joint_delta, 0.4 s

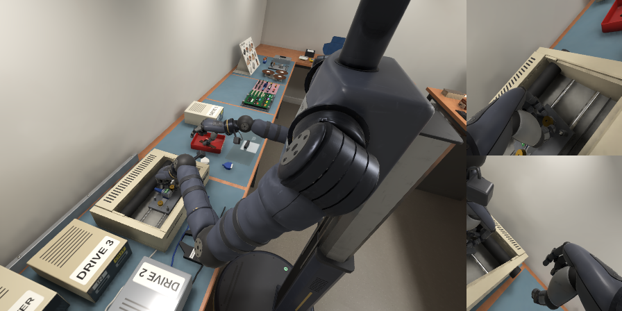R joints -15 21 -2 114 32 -26 -18, 503 -229 180, 56 10 -82, 77 31 56, 32, tips 15 15 124, 15 79 125, 6 43 74, -10 41 66, -21 39 59. L joints 24 6 -52 80 0 -61 38, 525 -27 62, 0 0 -100, -96 27 0, 11, tips 19 -28 124, 16 -63 126, 6 -45 69, -10 -42 62, -22 -41 56. Torso joints 864. Base. Camera 130 491 764, 21 -74 -63, -93 -35 10

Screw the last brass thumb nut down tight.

R501499500500499499500501t500500500m500500499r500500500l500500500 L500500500500501500500489t496481496i502519495m500500499r500500500l500500500 B500500500
